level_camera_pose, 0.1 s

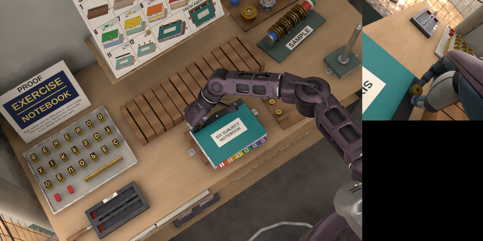R -63 1327 524, 0 100 0, -83 0 -55, 7, tips 11 25 105, 13 52 105, 5 37 59, -8 34 53, -18 33 48. Base. Camera 1413, -8 92 38, 100 9 0
R484832381500600500417500445007t500500500i500500500m500500500r500500500l500500500 B500500500

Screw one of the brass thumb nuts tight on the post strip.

R484832381500600500417500445012t500497500i503504500
